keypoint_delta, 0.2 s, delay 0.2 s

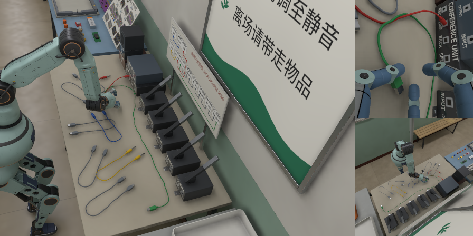R -182 1316 1495, 26 54 80, 90 -43 0, 32, tips 0 -24 146, 20 12 146, -21 12 147. Base. Camera 1358, 9 69 72, 99 -13 0

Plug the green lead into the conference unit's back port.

R461499528574502479573498437t500500500i499500500m500500500 B500500500
